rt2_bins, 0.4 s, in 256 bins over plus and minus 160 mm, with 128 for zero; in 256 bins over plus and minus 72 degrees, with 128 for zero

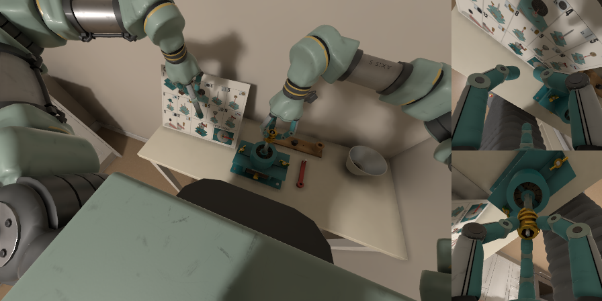R 440 1 247, -7 8 -99, -96 -29 5, 27, tips 0 -20 146, 19 12 146, -19 11 146. L 470 304 300, 32 6 -95, 90 -35 28, 78, tips 0 19 146, 17 -10 147, -90 -52 134. Base. Camera 91 28 638, 49 20 -85, 37 -93 0

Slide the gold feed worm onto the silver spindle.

0 128 128 88 129 128 128 234 128 128 128 128 128 128 128 128 128 128 128 128 128 128 128 114 128 128 128 128 128 128 128 128 128 128 128 128
